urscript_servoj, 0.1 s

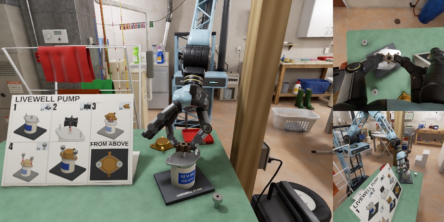R joints -14 40 -14 97 9 9 86, 919 31 1033, 57 -7 -82, 1 -100 9, 28, tips 0 -27 176, 30 113 167, 0 24 178, -30 114 166. Torso joints 564. Base. Camera 1400 73 1316, -92 -18 -36, -19 98 -1
servoj([-0.2493, 0.7056, -0.2473, 1.6853, 0.1564, 0.1627, 1.4989])
rq_move(208)
set_thumb([0.000, -0.027, 0.176])
set_index([0.030, 0.113, 0.167])
set_middle([0.000, 0.024, 0.178])
set_ring([-0.030, 0.114, 0.166])
set_torso([0.564])
set_base([0.000, 0.000, 0.0000])

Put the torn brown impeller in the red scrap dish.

servoj([-0.2531, 0.6963, -0.2526, 1.6820, 0.1563, 0.1768, 1.4985])
rq_move(234)
set_thumb([0.000, -0.026, 0.175])
set_index([0.030, 0.111, 0.167])
set_middle([0.000, 0.020, 0.176])
set_ring([-0.030, 0.113, 0.166])
